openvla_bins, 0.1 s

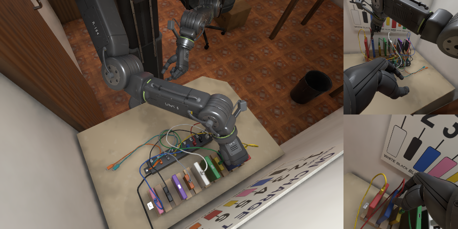R 197 121 571, 20 31 93, 46 81 -37, 1, tips 16 29 104, 13 48 105, 6 38 53, -8 36 47, -19 35 43. L -22 -145 682, -71 50 49, -41 -86 29, 11, tips 13 -23 104, 13 -56 106, 5 -37 62, -8 -34 55, -18 -33 50. Base. Camera 759, 1 -43 -90

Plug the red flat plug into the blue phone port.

128 128 128 128 128 128 0 127 128 128 128 129 128 128 128 128 128 128 128 128 128 128 128 128 128 128 128 128 37 128 128 128 128 128 128 128 128 128 128 128 128 128 128 128 128 128 128
